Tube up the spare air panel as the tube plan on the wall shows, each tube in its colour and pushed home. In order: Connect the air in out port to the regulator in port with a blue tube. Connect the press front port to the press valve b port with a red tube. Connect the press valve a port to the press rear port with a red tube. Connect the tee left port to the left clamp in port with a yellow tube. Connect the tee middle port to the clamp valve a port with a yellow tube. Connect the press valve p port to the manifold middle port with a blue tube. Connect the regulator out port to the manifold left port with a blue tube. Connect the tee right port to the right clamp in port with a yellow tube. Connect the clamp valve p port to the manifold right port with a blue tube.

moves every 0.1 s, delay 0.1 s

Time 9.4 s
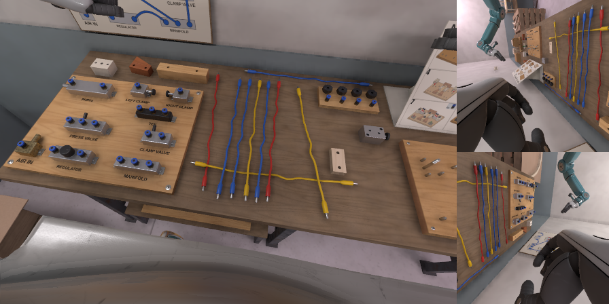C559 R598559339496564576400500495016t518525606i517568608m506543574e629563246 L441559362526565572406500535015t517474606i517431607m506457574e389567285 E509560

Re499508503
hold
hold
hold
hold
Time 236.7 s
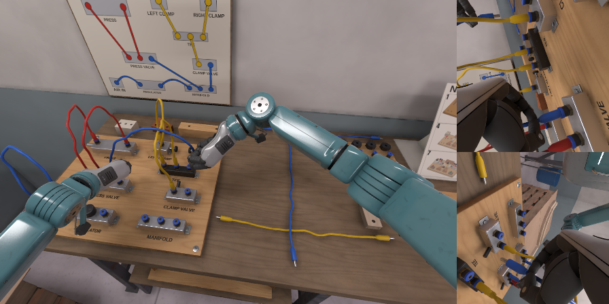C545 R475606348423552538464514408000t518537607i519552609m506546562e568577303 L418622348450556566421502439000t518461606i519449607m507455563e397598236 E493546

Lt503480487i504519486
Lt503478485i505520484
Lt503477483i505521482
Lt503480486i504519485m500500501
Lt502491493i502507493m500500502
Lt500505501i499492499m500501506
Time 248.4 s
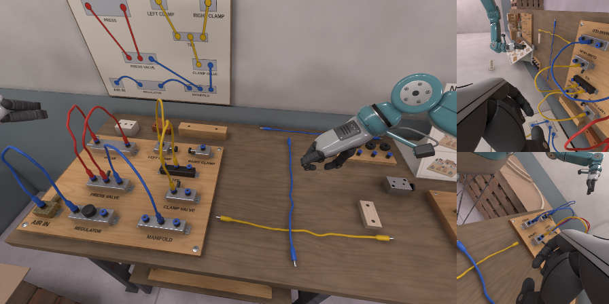C545 R552604328495600498401495489010t518529607i518565608m506544574e622560279 L407563333505564576400500506010t518471606i518435608m506457575e373562239 E493546

R484552471469506496500
R485553472472506496500
R486554473477505496500
R488551477484504497500
R490544481490502498500
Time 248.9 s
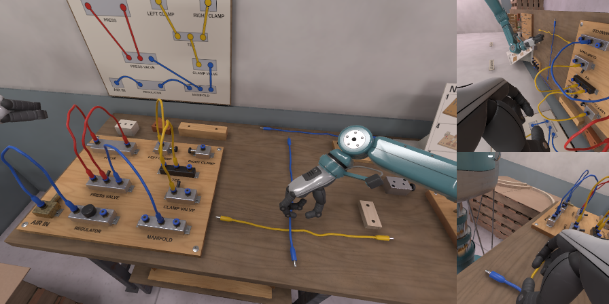C545 R545629313499590456400499500010t518529607i518565608m506544574e614571283 L407563333505564576400500506010t518471606i518435608m506457575e373562239 E493546

R493532487
R496520492
R499509496
R500503499
hold
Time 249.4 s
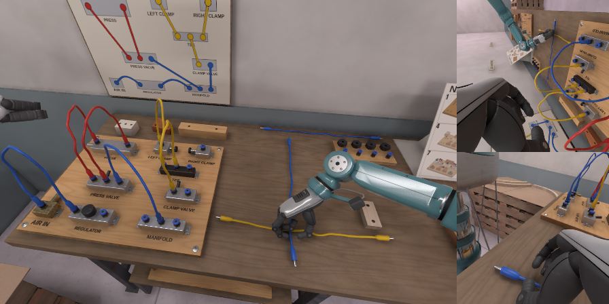C545 R543641307500587450400500501010t518529607i518565608m506544574e609578282 L407563333505564576400500506010t518471606i518435608m506457575e373562239 E493546

hold
R499503498499500500500
R499507496
R499512494499499501500t500502499i500497499m500500499e498503500
R500515495t500502500i500498500m499500500
R500513497t500504499i500497499m500500499
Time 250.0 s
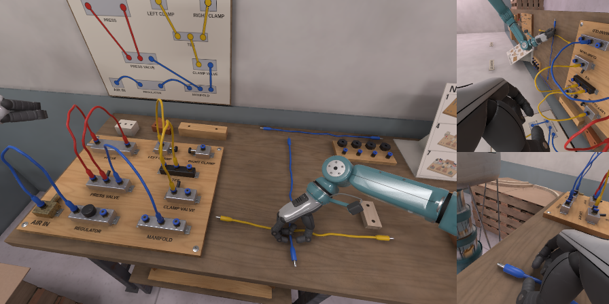C545 R542645305500586449400500500009t518530606i518564607m506544574e609579282 L407563333505564576400500506010t518471606i518435608m506457575e373562239 E493546

R500509498t500501500i500499500m500500501
Rt500503500i500496500
R500503499m500500501
Rt500503501i501496501
Ri500496501
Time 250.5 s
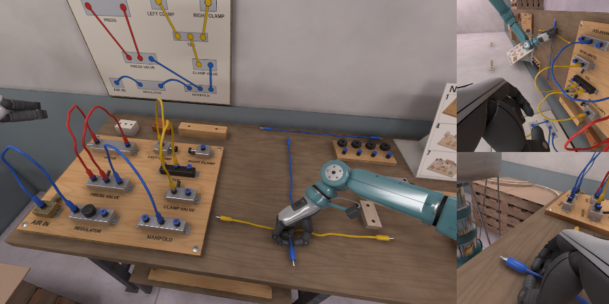C545 R542647305500586450400499500003t518533606i518560607m506543574e608580282 L407563333505564576400500506010t518471606i518435608m506457575e373562239 E493546

Rt499503500i500496500
Ri500495500
Rt499503500i501495500
hold
Rt499503500i500495500
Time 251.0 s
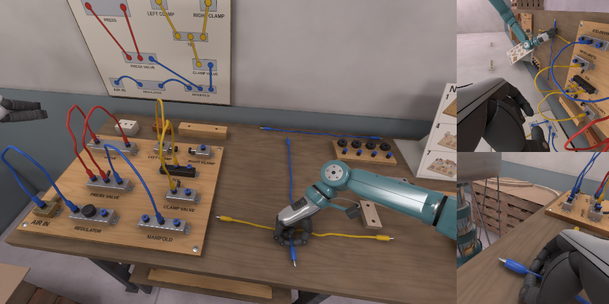C545 R542647305499586450400499500000t518536606i519554608m506543574e608580282 L407563333505564576400500506010t518471606i518435608m506457575e373562239 E493546

Ri500495499
Rt500505497i501494497
Rt501515491i503486490m500500497
Rt503523484i505479483
Rt503523484i505479483m500500497
